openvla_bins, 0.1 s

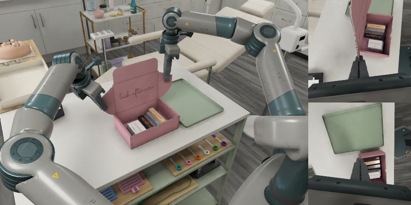R 53 -112 1061, -6 80 59, 23 59 -77, 2. L -200 17 947, 25 52 81, 78 38 -49, 2. Base. Camera 1597, 1 -80 -60

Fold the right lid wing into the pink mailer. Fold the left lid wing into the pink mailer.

128 129 127 128 139 135 0 130 129 127 128 117 121 0 128 128 128
